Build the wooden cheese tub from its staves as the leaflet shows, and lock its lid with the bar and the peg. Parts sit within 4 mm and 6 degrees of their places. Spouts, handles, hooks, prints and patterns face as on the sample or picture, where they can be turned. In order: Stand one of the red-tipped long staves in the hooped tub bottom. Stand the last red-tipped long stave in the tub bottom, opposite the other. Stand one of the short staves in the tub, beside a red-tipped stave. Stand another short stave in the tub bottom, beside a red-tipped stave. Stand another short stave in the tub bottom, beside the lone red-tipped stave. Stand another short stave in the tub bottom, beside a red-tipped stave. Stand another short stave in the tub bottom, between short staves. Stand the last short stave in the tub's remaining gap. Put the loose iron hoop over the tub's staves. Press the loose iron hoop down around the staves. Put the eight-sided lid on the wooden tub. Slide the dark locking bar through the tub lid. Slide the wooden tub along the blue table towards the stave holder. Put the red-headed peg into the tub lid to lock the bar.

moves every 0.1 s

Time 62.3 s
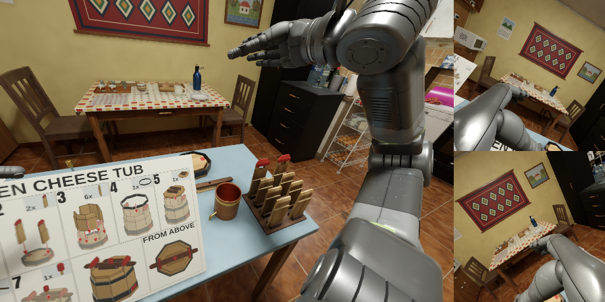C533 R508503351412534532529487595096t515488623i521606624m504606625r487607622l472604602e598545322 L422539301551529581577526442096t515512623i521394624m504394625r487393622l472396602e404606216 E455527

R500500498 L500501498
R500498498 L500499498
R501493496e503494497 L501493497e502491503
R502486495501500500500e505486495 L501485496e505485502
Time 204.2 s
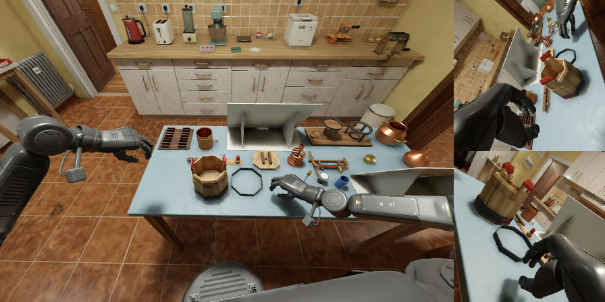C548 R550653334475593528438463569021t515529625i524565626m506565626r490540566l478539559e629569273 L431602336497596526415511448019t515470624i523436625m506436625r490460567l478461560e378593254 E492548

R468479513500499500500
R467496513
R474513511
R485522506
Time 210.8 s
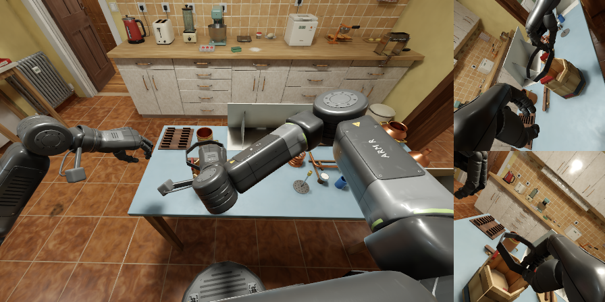C548 R484608333495593536487463592000t514540623i524552626m505554625r490543556l478542551e560556326 L431602336497597526415511448019t515470624i523436625m506436625r490460567l478461560e378593253 E492548

R502509498507504502500
R502514497510506503500
R502516496511507503500e478518498
R501520496509505503500e482517498
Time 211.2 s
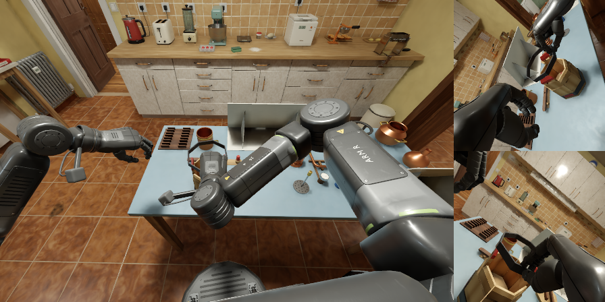C548 R485613333495589546494454589000t514540623i524552626m505554625r490543556l478542551e554562326 L431602336497597526415512448019t515470624i523436625m506436625r490460567l478461560e378593253 E492548

R501521498
R502521499502501500500
R502521499
R501520499
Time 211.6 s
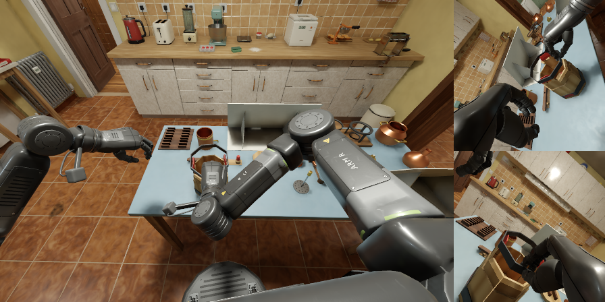C548 R485623332495586551498449586000t514540623i524552626m505554625r490543556l478542551e551568324 L431602336497597526415511448019t515470624i523436625m506436625r490460567l478461560e378593253 E492548

R501517499e497509498
R501509499e498504499
R501502499e499501500
hold
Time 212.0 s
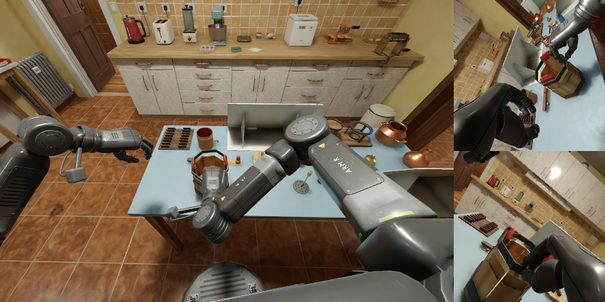C548 R485628332495586551498449586000t514540623i524552626m505554625r490543556l478542551e550571324 L431602336497597526415512448019t515470624i523436625m506436625r490460567l478461560e378593253 E492548

hold
hold
hold
R501499500498499501500
R502500500497498501500
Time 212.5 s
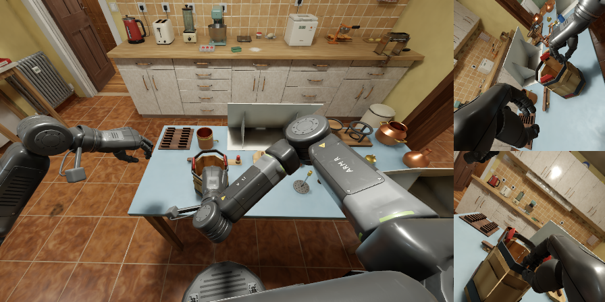C548 R485628332495586550497450586000t514540623i524552626m505554625r490543556l478542551e551571324 L431602336497597526415512448019t515470624i523436625m506436625r490460567l478461560e378593253 E492548

R502502500497498501500
R501504500
R501506500
R501506499500500500500t506525488i495484492m500485491
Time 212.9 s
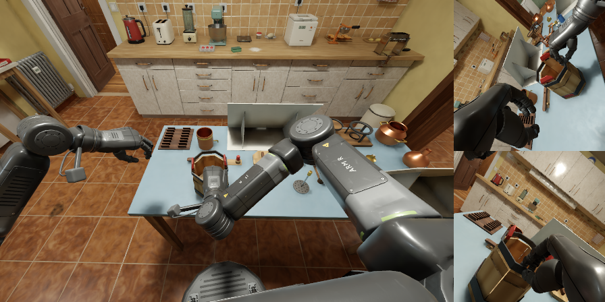C548 R485630333493588547496452588000t514540623i524552626m505554625r490543556l478542551e553571324 L431602336497596526415512448019t515470624i523436625m506436625r490460567l478461560e378593253 E492548

Rt502509497i498494498m500495497
Rt500499500i500501500m501500500
Rt500499500i500501500m501501500
Rt500499500i500502500m500501500
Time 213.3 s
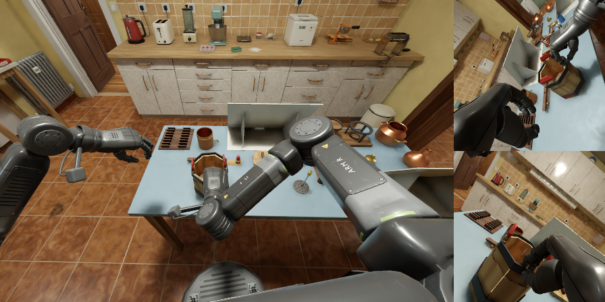C548 R485631333493588547496453588002t514538624i524554626m505556626r490543556l478542551e553572324 L431602336497597526415512448019t515470624i523436625m506436625r490460567l478461560e378593254 E492548

Rt500499500i500502500m500502500
Rt500495499i501509500m500505499r500499501l500499501
Rt501490500i500513500m501511499r500499502l500500503
Rt501489500i499509499m501508500r500498506l500499504
